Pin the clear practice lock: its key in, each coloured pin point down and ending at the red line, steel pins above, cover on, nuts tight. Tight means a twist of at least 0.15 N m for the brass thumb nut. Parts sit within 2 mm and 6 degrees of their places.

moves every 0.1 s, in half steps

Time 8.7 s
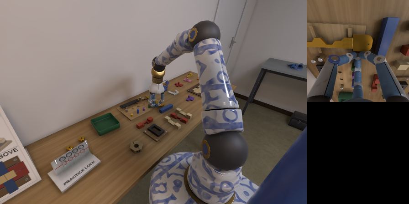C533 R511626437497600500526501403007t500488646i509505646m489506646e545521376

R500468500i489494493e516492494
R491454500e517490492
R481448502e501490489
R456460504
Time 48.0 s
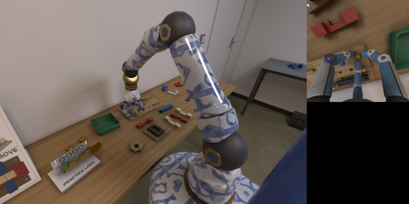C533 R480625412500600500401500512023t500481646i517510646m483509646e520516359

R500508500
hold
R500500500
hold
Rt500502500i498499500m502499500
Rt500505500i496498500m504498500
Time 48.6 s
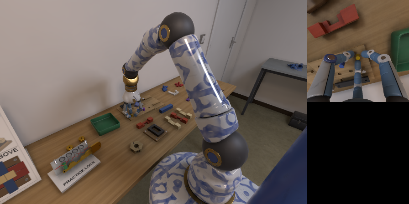C533 R480626412500600500401500512020t500482646i516509646m484509646e520516360

hold
Rt500505500i496498500m504498500
Rt500505500i496498500m504498500
Rt500505500i496498500m504498500
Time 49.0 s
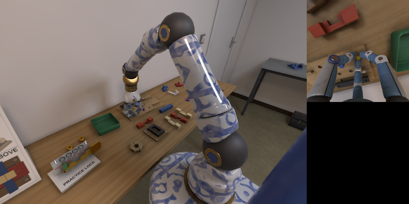C533 R480626412500600500401500512010t500488647i512507647m488507647e520516360

Rt500503500i496497500m504498500
Rt500503498i496497497m504498497
Rt500506496i491495494m508495494
Rt500510494i488493492m512493492
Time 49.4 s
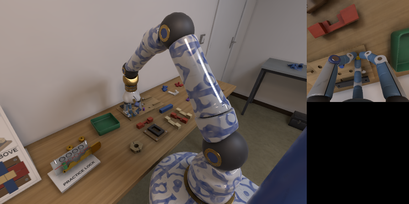C533 R480626412500600500401500512007t500489646i510506646m489506646e520516360

R500496500t500509495
R500478500m511494494
R499458497
R491444482
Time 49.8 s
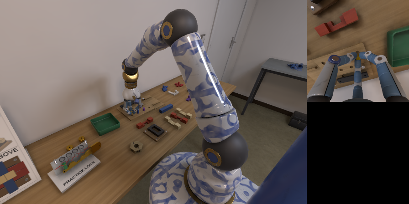C533 R479620411500600500401500512007t500489646i510506646m490506646e521514358

R479440464501498498500
R469446444501496498500
R461454427500496500500
R457460421498496499500
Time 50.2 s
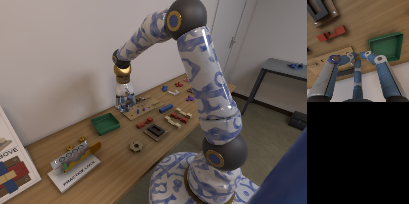C533 R472609397500600501400500509007t500489646i510506646m490506646e523508348

R456462420498496499500
R455466417500494500500
R456472415500494500500
R456476415498494499500
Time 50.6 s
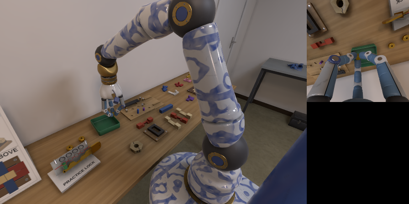C533 R462602378500600501400500505007t500489646i510506646m490506646e524504339

R455478417497494501500
R453480416
R454482415500496500500
R454484415500494500500
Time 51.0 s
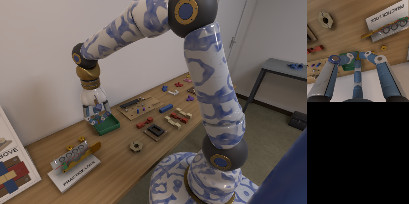C533 R454598362500600501400500502007t500489646i510506646m490506646e522503333

R452488414498494499500
R452494414498494499500
R454500415499494502500
R456502415499494502500
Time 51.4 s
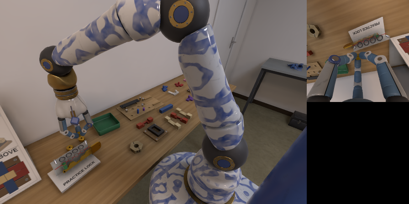C533 R442596340500600500400500497007t500489646i510506646m490506646e517504328

R459506422
R472518447500496500500
R486524474
R497516492
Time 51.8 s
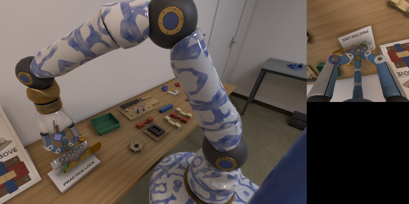C533 R437600330500600500400500495007t500489646i510506646m490506646e512507326

R501506498
R500500500
hold
hold
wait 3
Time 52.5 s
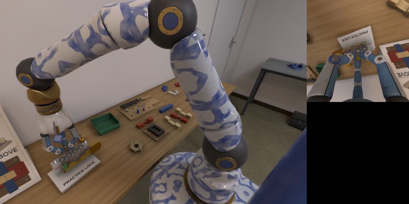C533 R437601330500600500400500495007t500489646i510506646m490506646e512507326

R502510501
R502520501
R500522500
R500522500
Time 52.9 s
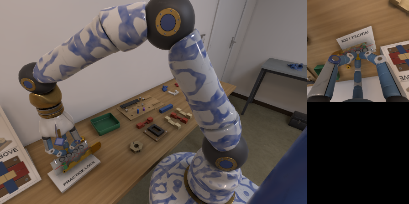C533 R437604330500600500400500495007t500489646i510506646m490506646e511508326

R503518499
R502514501
R500508500
hold
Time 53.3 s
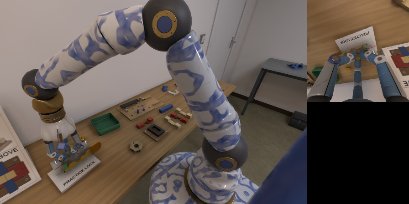C533 R437607330500600500400500495007t500489646i510506646m490506646e510509326

hold
hold
Rt500504498i494497497m505497497
Rt500501500i499500500m501500500
Rt500499500i501500500m499500500
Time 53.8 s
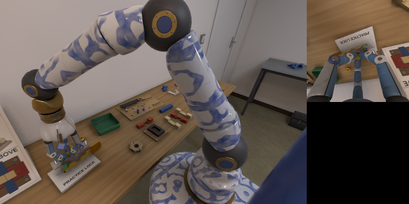C533 R437607330500600500400500495008t500489646i511507646m489506646e510508326

Rt500498500i501501500m499501500
Rt500498499i502501499m498501499
Rt500497500i502501500m498501500
Rt500495500i504502500m496502500
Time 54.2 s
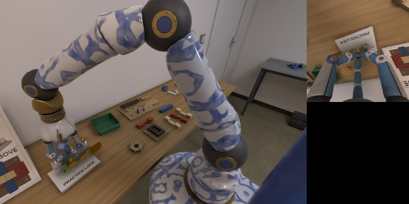C533 R437607330500600500400500495013t500486646i513508646m487507646e510508326

Rm497502501
Rt500497500i503501500
Rm498501501
R500486500
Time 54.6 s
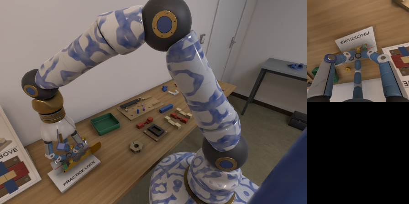C533 R437607330500600500400500495021t500481646i516509646m484509646e510508326

R500464500
R509454518500498500500t500499501
R527458546500496500500
R540468570498492499500
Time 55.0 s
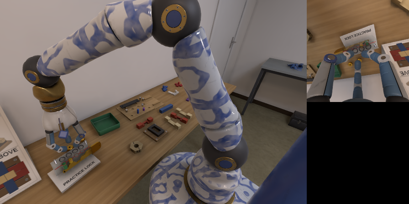C533 R439599335500600500400500493022t500480647i516509646m483509647e515506327

R550480583498490499500
R551490590500490500500
R553494591500490500500
R553500591501490498500
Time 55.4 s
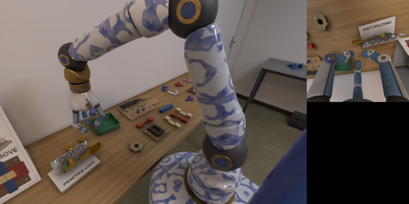C533 R451596354499600499401499485023t500480647i516509646m483509647e522503331

R553504591501490498500
R553508591500490500500
R553510591500490500500
R553512591501490498500
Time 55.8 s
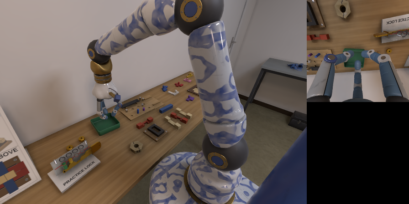C533 R461597372500600499402499479023t500480647i516509646m483509647e526502337

R551514590503490499500
R552516588502490501500
R552520588500490500500
R552526588500490500500
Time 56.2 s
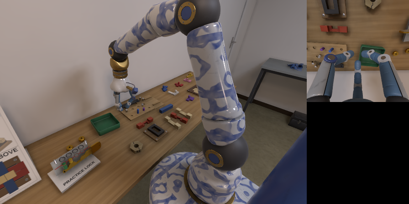C533 R474601394500600499405500470023t500480647i516509646m483509647e528505345

R550528587500490500500
R549530584502492501500
R548534582502492501500
R539536564503492499500
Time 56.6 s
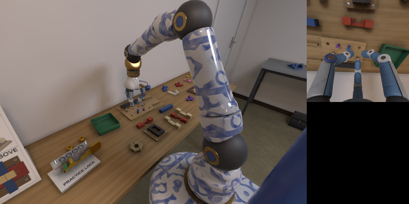C533 R484608413500600499407499463023t500480647i516509646m483509647e529510356

R523536537
R508528515e490512513
R502514505500500500500e492506503
hold
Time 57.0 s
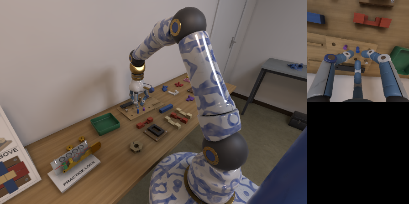C533 R487614419500600500408500461023t500480647i516509646m483509647e527513360

R501498498
hold
hold
hold
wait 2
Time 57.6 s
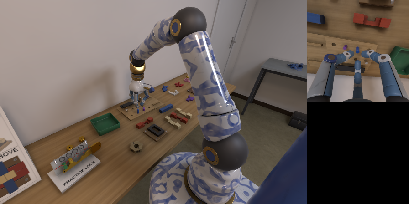C533 R487614419500600500408500461023t500480647i516509646m483509647e528513360

R500512500
R499524502
R499530502
R500532500
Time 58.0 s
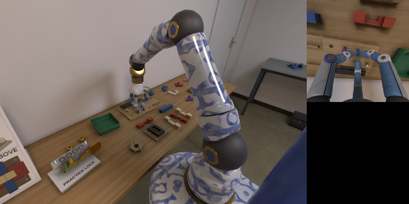C533 R487619419500600500408500461023t500480647i516509646m483509647e527514362

R500526500
R500518500
hold
R500502500
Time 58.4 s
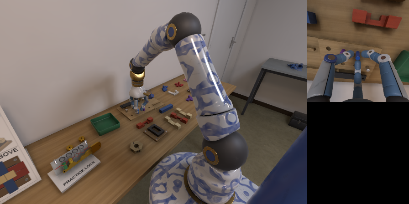C533 R487623419500600500408500461023t500480647i516509646m483509647e526516363

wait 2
Rt500506500i496498501m505498500
hold
Rt500506500i496498500m505497500
Rt500506500i494497500m505497500
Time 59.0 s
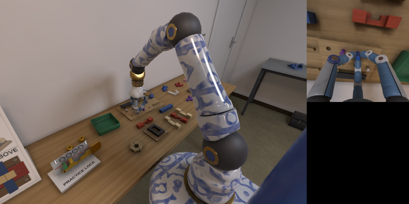C533 R487623419500600500408500461012t500487647i513507647m488507647e526516363

Rt500506500m505497500
Rt500502499i498499499m502499499
Rt500504497i494496496m506496496
Rt500508495i489494493m511493493
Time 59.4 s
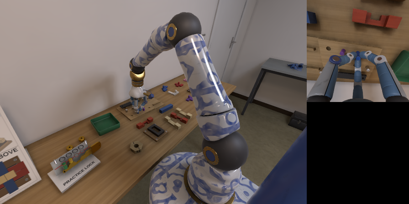C533 R487623419500600500408500461008t500489647i511506647m489506647e526516363

Rt500511495i487492492m513492492
Rt500510495
R500486500
R500464500
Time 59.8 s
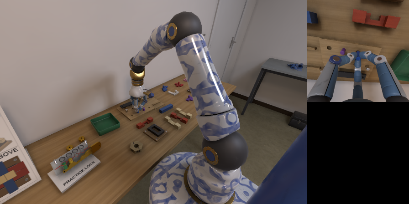C533 R487621419500600500408500461007t500490647i511506647m490506647e526515363

R493444492
R476434476
R458432456
R447436444
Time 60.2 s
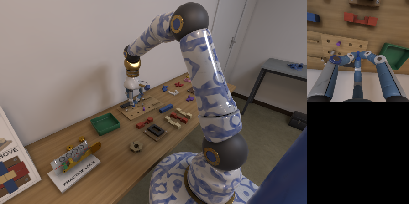C533 R481606412500600500408500461007t500490647i511506647m490506647e527510356

R441442437
R439446432
R440452426
R440462419
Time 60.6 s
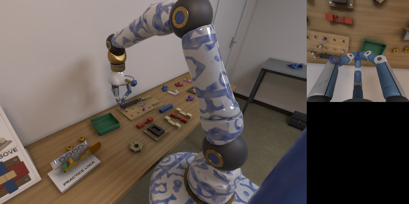C533 R467595396500600500408500461007t500490647i511506647m490506647e526506347

R443468414500500500500
R446474411
R447478409
R447482409
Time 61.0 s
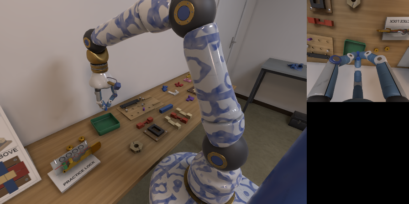C533 R455590376500600500408500461007t500490647i511506647m490506647e524504339

R451488407
R454496404
R458506401
R463516404
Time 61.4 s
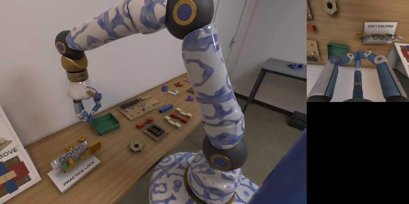C533 R446590354500600500408500461007t500490647i511506647m490506647e521504333

R468524403
R474528404i487493492m513494492
R481532423
R488534455
